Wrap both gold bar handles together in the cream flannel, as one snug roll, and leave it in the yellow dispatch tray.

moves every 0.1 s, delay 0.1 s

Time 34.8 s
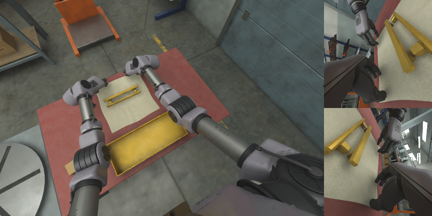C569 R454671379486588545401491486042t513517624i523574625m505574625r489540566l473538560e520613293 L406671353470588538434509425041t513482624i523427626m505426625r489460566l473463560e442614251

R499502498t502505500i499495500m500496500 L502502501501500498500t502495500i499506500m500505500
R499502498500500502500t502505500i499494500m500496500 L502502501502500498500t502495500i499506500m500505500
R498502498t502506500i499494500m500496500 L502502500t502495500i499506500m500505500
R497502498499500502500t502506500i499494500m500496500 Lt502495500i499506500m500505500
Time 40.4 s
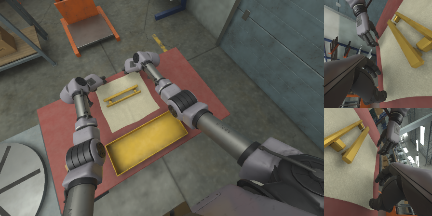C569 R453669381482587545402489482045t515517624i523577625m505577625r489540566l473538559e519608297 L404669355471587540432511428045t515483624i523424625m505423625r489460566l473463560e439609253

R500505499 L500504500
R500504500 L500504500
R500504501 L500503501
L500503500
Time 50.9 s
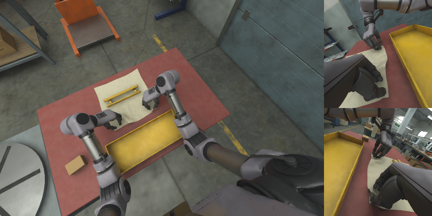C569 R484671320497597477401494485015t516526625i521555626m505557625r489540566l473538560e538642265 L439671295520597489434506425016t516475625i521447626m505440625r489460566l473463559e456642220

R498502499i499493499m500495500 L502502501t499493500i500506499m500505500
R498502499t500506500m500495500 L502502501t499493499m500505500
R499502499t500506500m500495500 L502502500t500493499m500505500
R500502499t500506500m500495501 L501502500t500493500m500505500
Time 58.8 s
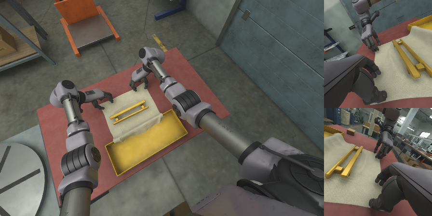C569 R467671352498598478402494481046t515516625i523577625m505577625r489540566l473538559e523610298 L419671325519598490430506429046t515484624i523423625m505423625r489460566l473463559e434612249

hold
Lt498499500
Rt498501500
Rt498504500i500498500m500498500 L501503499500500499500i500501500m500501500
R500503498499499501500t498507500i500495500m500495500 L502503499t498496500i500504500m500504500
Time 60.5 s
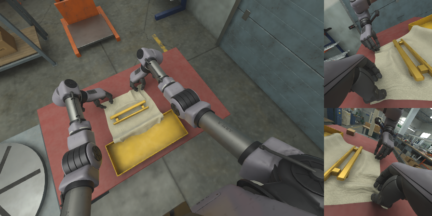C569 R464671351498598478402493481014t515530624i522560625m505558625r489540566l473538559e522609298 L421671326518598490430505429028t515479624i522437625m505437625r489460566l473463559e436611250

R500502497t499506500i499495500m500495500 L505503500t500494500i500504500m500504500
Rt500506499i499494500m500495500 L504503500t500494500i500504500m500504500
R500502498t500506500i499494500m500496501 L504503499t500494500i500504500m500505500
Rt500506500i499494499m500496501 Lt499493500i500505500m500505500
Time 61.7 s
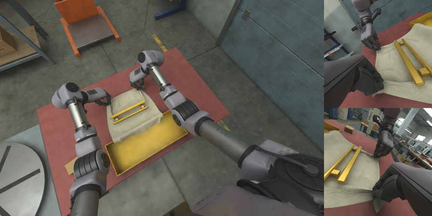C569 R464668350494599487402492483000t515537626i521549625m505549625r489540563l473538557e524619291 L422668326513599498432508428000t515463625i521450626m505452626r489460566l473463559e440621244

Rl500500498 L500499500t500492498i500504499m500504498
Rr500501497l500500498 Lt501484494i499509497m500508496r500500498l500499498
Rl500501498 Lt503476490i499513495m500512493r500500497l500500497
Rr500501497l500501498 Lt503474489i499514494m500513492
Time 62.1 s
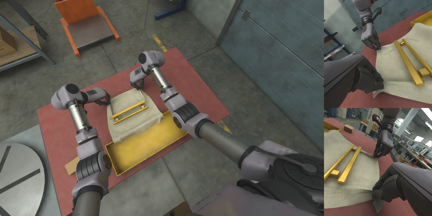C569 R464667350493599489402491484000t515537626i521549625m505549626r489540560l473538555e525621289 L422667326512599500432508427000t515462626i521450626m505451626r489460566l473462559e441622243

Rr500501498l500501498 Lm500512493r500500497l500500498
R500500501l500501498 Lr500500497l500500498
R499501503502501501500r500501499 L498501503501499501500l500500498
R497501506504501501500r500501499l500501499 L496501506503499502500r500500497l500500498
R495502510506502502500r500501499l500501499 L494501510506498504500l500499498
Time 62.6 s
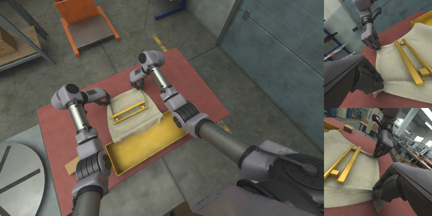C569 R464667350492599490402491484000t515537626i521549625m505549626r488542557l472539552e525621289 L422668326512599501432508427000t515462625i521450626m505452626r489460561l473462555e441622243

R493502515508503503500 L491502514508497505500r500499497l500499498
R493502518510503504500 L490502516508497506500l500499498
R492501519511503504500 L490502517509497507500r500499498l500499498
R490501519511504504500 L490501518510496507500r500499498
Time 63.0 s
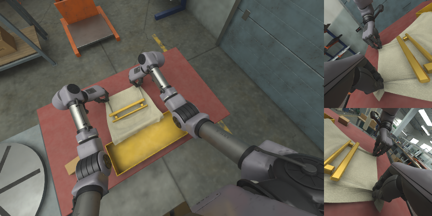C569 R462668356488599501402489487000t515537626i521549625m505549626r488543556l472540551e524620290 L418668332505599510434511425000t515462625i521450626m505452626r488459558l473461553e441622244

R490501518511504504500 L490501518509496506500r500499499l500499499
R490501518511504505500 L490500518509496506500r500498499l500499499
R490500518510504504500 L490500519509496507500
R490500518509503504500 L491501518509497506500
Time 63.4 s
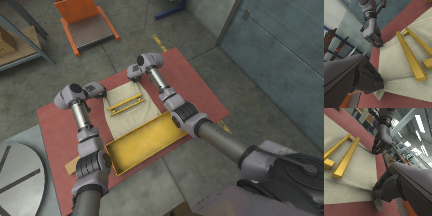C569 R457669365483597517402484490000t515537626i521549625m505549626r488543556l472540551e523620290 L414669340495597524437515424000t515462625i521450626m505452626r488458556l472460551e441621245

R490500518509503503500 L490501518508497506500
R490501518508503503500 L490500518507497505500
R491500516507503503500 L491499517506497505500
R494500513506502502500 L493500513505498504500
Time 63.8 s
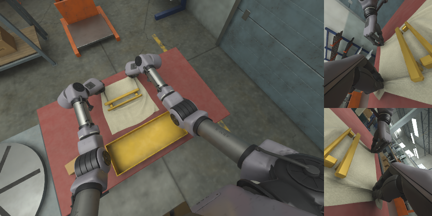C569 R453669373480593530402481492000t514537626i521549625m505549626r488543556l472540551e521616292 L409669348486593534439519423000t515461625i521450626m505452626r488457556l472460551e441618247

R496500509504501502500 L496500508503499502500
L498501503
hold
hold
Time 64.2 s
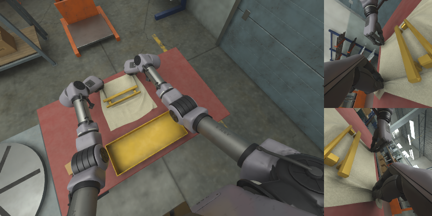C569 R451669377478591535403479493000t514537626i521549625m505549626r488543556l472540551e521613294 L407669352482591538440521423000t515461625i521450626m505452626r488457556l472460551e440615249

hold
hold
R501496498 L500496498
R503491495499500500500 L501491495500501499500
R506485489496499500500 L504484490499501497500
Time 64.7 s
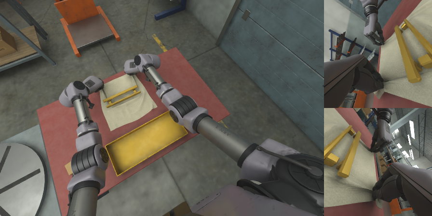C569 R451668377477591536403479493000t514537626i521549625m505549626r488543556l472540551e521614293 L407668352482591538440521423000t515461625i521450626m505452626r488457556l472460551e440616248

R509479484495498501500 L506480486498502495500
R513478480494497501500t502517495 L508478481498502495500
R514481478494497501500t502520493i499492497m500493496 L510480477497502495500
R515484475494498501500t502522492i499491496m500491495 L512484473497503494500
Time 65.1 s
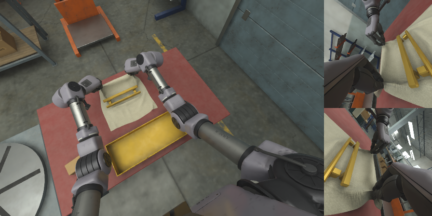C569 R455660370476592530403477492000t514537626i521549625m505549626r488543556l472540551e524621288 L410660346488592537439523424000t515461625i521450626m505452626r488457556l472460551e442621244

R517489473493498500500t503524491i499489496 L513489472497503494500
R517497472493497500500t503526490i499488495m500489494 L513497471497502494500
R517503473494497501500t503528489i499487495 L514503471498502494500
R516509473495498501500 L513509472498502495500
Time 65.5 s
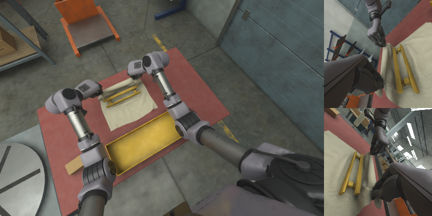C569 R461656359474594521403475491000t515538626i521549625m505549626r488543556l472540551e528629282 L415655335497594533439524425000t515461625i521450626m505452626r488457556l472460551e444629237

R514514475496499500500t503527489 L512514474498502497500
R511516480 L510516480
R508515486499499500500 L508516485499501499500
R506512491t502521492i499490496m500491495 L505512490
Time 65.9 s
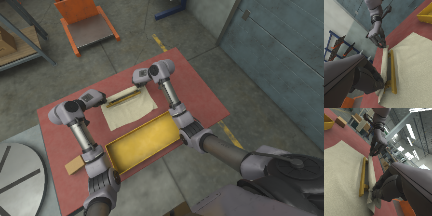C569 R467660348473595515404474490000t514538626i521549625m505549626r488543556l472540551e533636274 L421660324502595531438526426000t515461625i521450626m505452626r488457556l472460551e447636228

R503508495t502515495i499493497m500494497r500501500 L502507494
L501504498
hold
R501500500 L500500500
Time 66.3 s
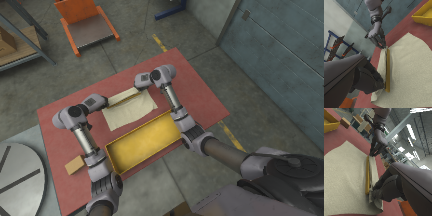C569 R468664346473595515404474490000t514537626i521549625m505549626r488543556l472540551e534638271 L422664321502595531438526426000t515461625i521450626m505452626r488457556l472460551e448638225

hold
hold
hold
hold
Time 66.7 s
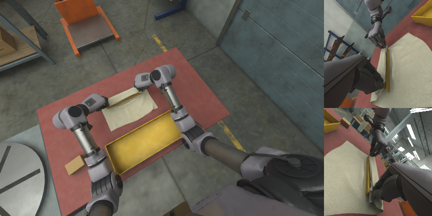C569 R468664345473595515404474490000t514537626i521549625m505549626r488543556l472540551e534638271 L422664321502595531438526426000t515461625i521450626m505452626r488457556l472460551e448638225

hold
R500499500t501512496i500497499m500498498r500499501l500500501 Lt502480492i499509496m500507495r500501501l500500501
R501498500t501498499i501510502m500511500r500498504l500499504 L499498500t501498498i501493501m500492499r500502504l500501504
R501497501t500484499i502523501m500525501r500497508 L499497499t500517500i502477502m500476500r500502506l500500506
R502497501t501480499i502526500m500521500r500499507l501497506 L499496498t500523500i502476500m500473500r500503507l501502507
R502495500t500481499i502521499m500517499r500499506l500498506 L499496498t499523500i502480499m500478500r500502507l501502505
